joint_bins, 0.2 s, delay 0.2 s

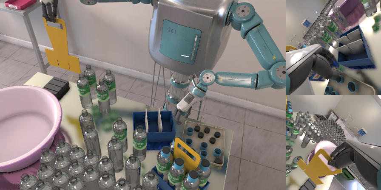R joints 70 65 -21 89 80 -96 -6, 476 -448 475, 7 2 -100, 94 33 7, 0, tips 16 39 124, 22 54 125, 4 51 125. L joints 54 55 -85 127 21 -63 62, 399 176 130, 6 5 -100, -93 36 -4, 34, tips 15 -22 124, 21 -71 125, 4 -72 125. Torso joints 442. Base. Camera 1123 385 1003, -61 -36 -71, -52 85 2

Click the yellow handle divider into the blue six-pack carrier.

139 112 122 138 125 121 146 0 128 128 128 128 128 128 128 128 128 111 142 130 129 113 131 153 91 128 128 128 128 128 128 128 128 128 128 128 128 128
